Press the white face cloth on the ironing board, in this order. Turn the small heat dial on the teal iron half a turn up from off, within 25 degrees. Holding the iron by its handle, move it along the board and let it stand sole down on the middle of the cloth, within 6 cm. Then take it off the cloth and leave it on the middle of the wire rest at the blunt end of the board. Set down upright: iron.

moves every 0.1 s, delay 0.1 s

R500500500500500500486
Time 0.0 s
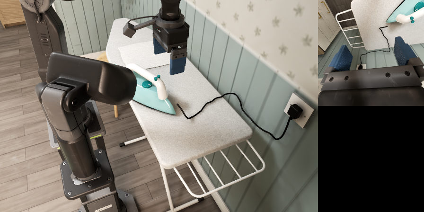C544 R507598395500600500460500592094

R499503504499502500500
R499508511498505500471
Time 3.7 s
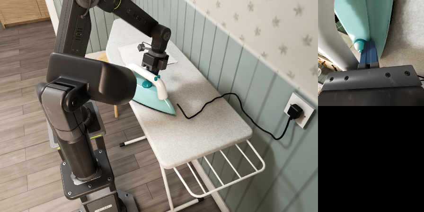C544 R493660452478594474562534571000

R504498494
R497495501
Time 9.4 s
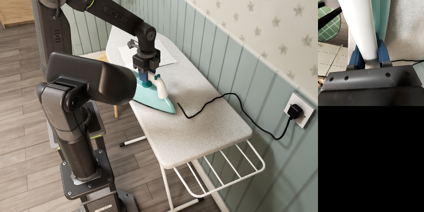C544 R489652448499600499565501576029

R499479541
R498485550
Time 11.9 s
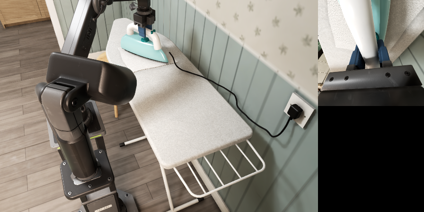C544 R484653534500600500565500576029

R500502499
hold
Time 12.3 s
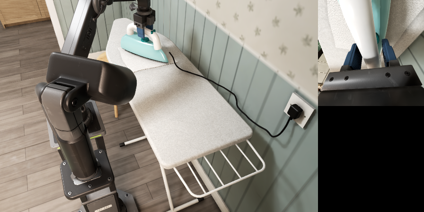C544 R484653534500600500565500576046

R500500500499500501500
R499500500497500502500
R499500499496500504500
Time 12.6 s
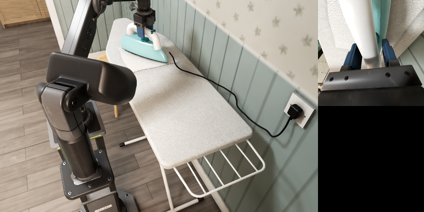C544 R484653534499600499565502576046

R499499499495499505500
R500499498494499505500
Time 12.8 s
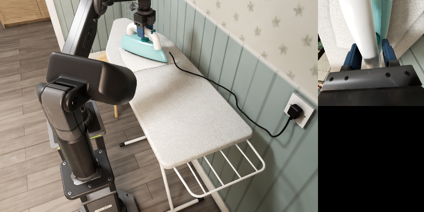C544 R483653533497600497565505576046

R499499499494499505500
R499499499495500504500
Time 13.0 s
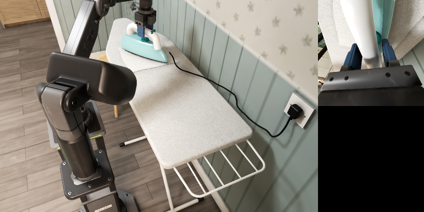C544 R483653533492599491564512576046

R499500500496500503460
R500500500498500502460
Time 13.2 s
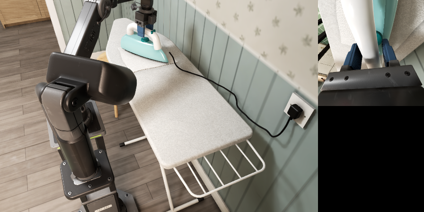C544 R483652533490599489563515576046

R500500500500500501460
R500500500500500500500
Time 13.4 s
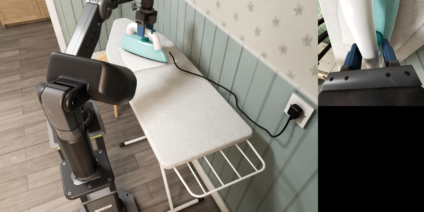C544 R483652533489598487563517576046

hold
R500500500500500500460
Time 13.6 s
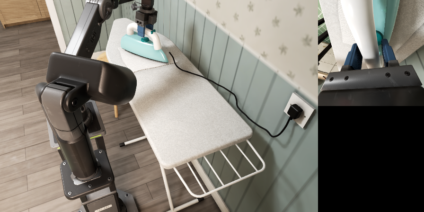C544 R483652533489598487563517576035

hold
hold
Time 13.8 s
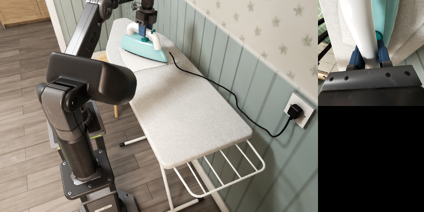C544 R483652533489598487563517576029

hold
R500497499
R501493498500499500500
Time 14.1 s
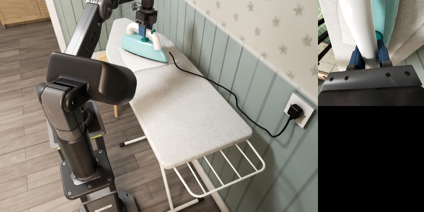C544 R483652533489598487563517576029

R504488494500498500500
R510483489500497500500
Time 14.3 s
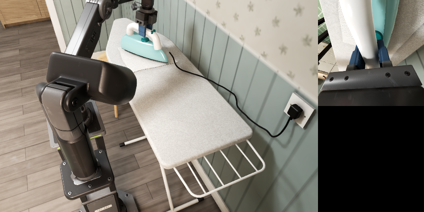C544 R483652532488598486563518576029

R518480479501494499500
R526480469501491499500
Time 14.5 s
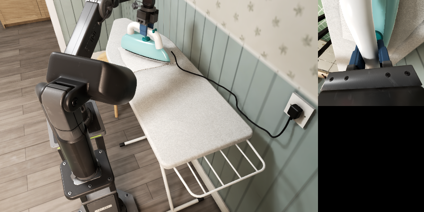C544 R487648528489598486559518579029

R533484458500487500500
R537490451500484500500
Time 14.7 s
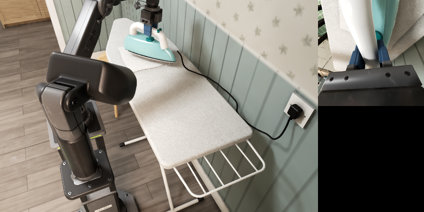C544 R493646520491599486552517584029

R540495447500482500500
R540495445500481500500
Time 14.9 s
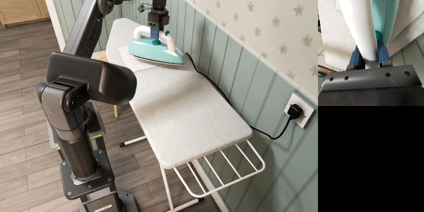C544 R502645509493599485540517590029

R541495444499481500500
R540495444499481500500
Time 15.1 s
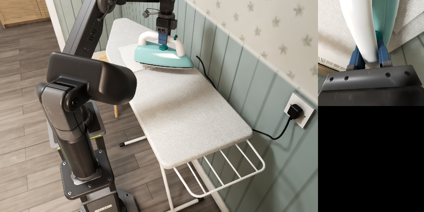C544 R510645497495598484527517595029

R539496444500481500500
R537496442500480500500
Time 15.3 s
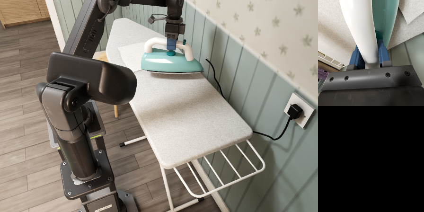C544 R516645488496598483517518597029

R535496441500480500500
R533495439500481499500
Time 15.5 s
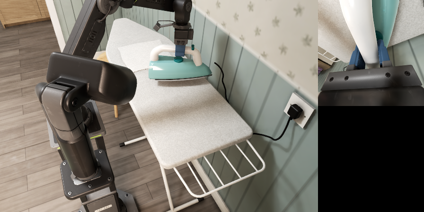C544 R526645473500599483498517599029

R532495439500481499500
R531496438499481500500
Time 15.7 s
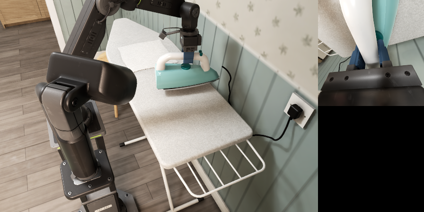C544 R531645463502599483488517598029

R529496438499482500500
R527496437500484500500
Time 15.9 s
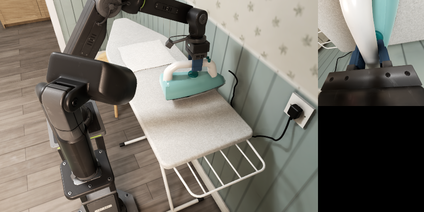C544 R539645447505598483471517594029

R524496437500488500500
R521496436500493500500
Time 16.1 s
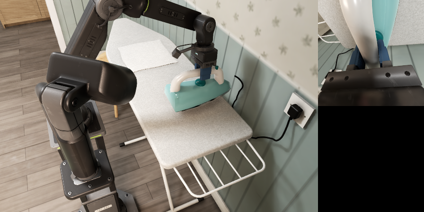C544 R544645433506599484462517591029

R518496435500497500500
R515496434500499500500
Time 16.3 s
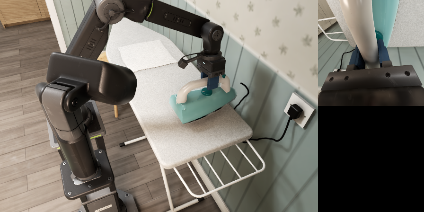C544 R547645423507599484460517590029

R512496435
R510495436
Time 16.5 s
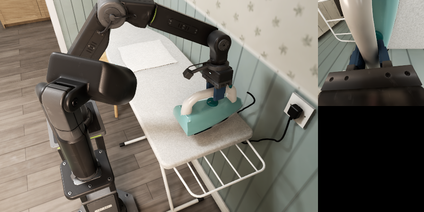C544 R550645406506599484459517590029

R507496438
R504497440
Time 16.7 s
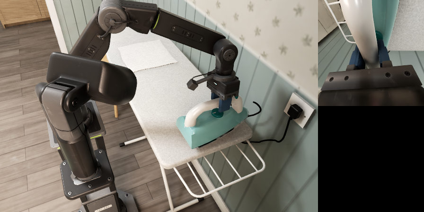C544 R552645393506599484459517590029

R503499445
R502501450
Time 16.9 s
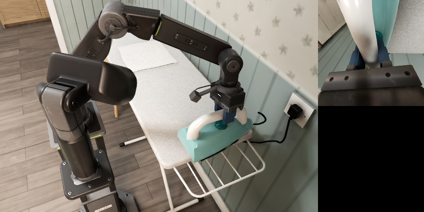C544 R552646381507599484459517590029

R502504459
R502504468
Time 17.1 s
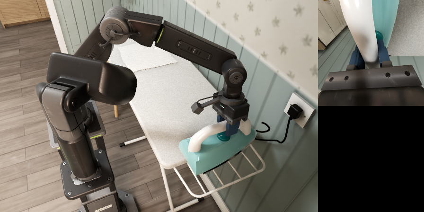C544 R552647371507599484459517590029

R502504480
R502501488
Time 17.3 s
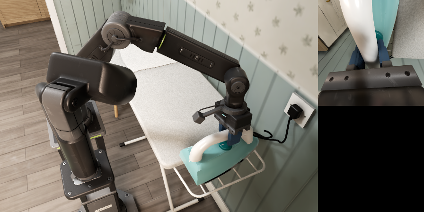C544 R553649367506599484459517590029

R501499495
hold
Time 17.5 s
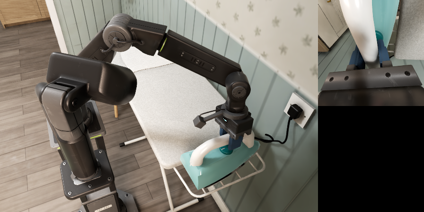C544 R553650365506599484459517590029

hold
hold
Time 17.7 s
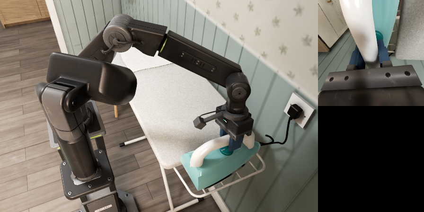C544 R553650365506599484459517590029

hold
hold
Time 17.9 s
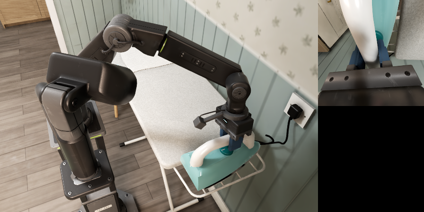C544 R553650365506599484459517590029

hold
hold
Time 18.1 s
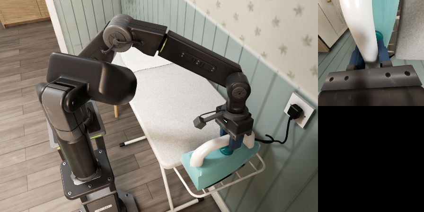C544 R553650365507599484459517590029

hold
hold
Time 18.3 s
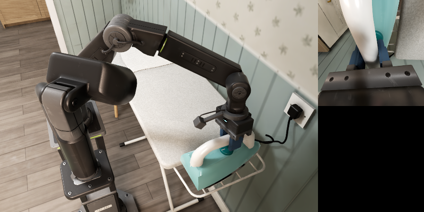C544 R553650365507599484459517590029

hold
hold
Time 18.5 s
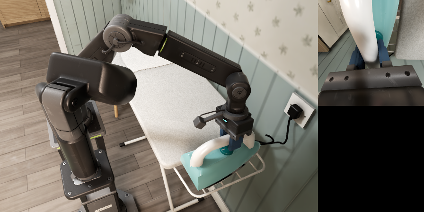C544 R553650365507599484459517590029

hold
hold
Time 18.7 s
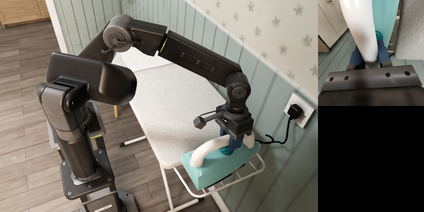C544 R553650365507599484459517590029

hold
hold
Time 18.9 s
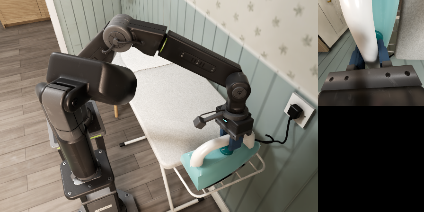C544 R553650365507599484459517590029

hold
R500500501
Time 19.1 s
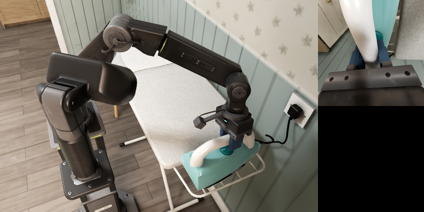C544 R553650365507599484459517590029

R500505501
R500511501
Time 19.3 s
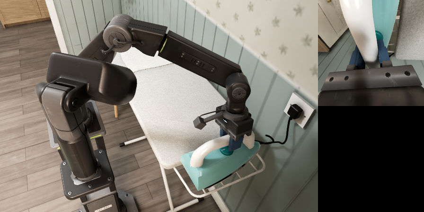C544 R553651365507598484459517590029

R499513500
R499512500
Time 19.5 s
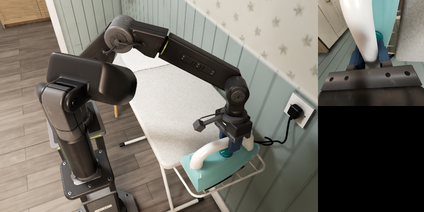C544 R553654365507598484459517590029

R500509500
R500504500
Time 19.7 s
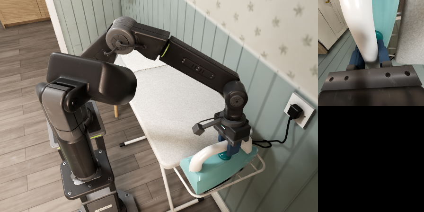C544 R553658365507598484459517590029

R500501500
R499500500
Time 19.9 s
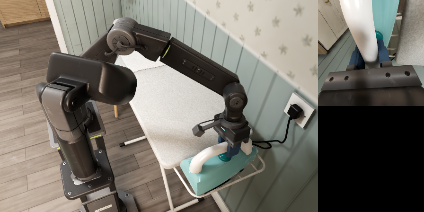C544 R553658365507598484460518590029

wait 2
R500504500500500500527
hold
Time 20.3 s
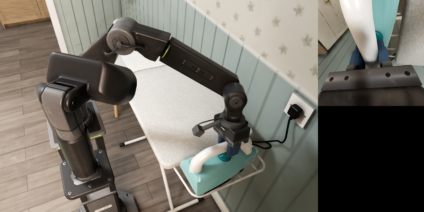C544 R553658365507598483460518590029

hold
hold
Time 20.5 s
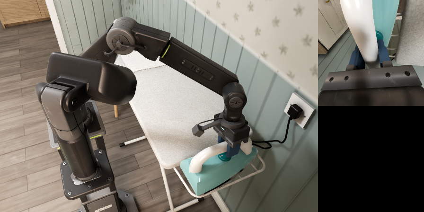C544 R553659365507598483460518590039

hold
hold
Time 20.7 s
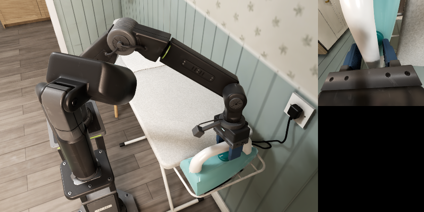C544 R553659365507598484460518590056

hold
hold
R499498501500500500512
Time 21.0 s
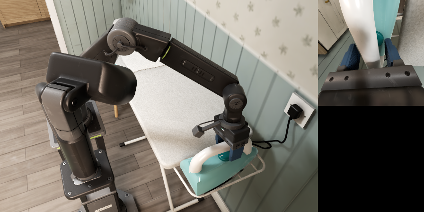C544 R553659365507598484460518590056

R499493501
R499485502500500500524
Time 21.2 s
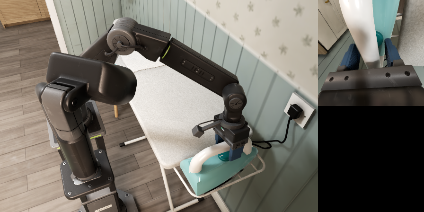C544 R553658365507598484460518590056

R499477504
R495472505
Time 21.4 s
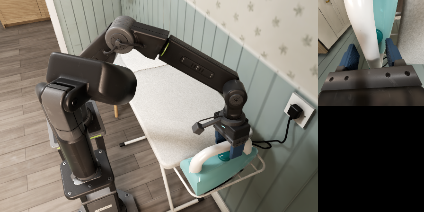C544 R553653366507598484460518590069

R490470506
R483469508
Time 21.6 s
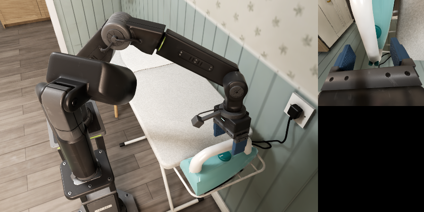C544 R552649367507598484460518590080

R475470510
R471471510
